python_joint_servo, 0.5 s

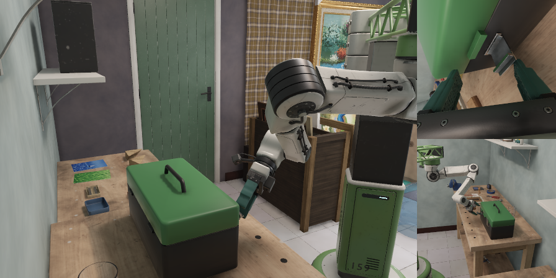R joints 45 101 132 138 127 104 -101, 454 -405 127, 72 -28 -63, -68 -14 -72, 82. Torso joints 500. Camera 1193 -239 533, -91 -32 -27, -33 94 -1
arm.servo_j([0.794, 1.755, 2.305, 2.404, 2.217, 1.819, -1.758])
arm.gripper.move(0.082)
torso.move(0.500)

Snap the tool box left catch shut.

arm.servo_j([0.738, 1.890, 2.187, 2.324, 2.061, 1.633, -1.036])
arm.gripper.move(0.081)
torso.move(0.501)
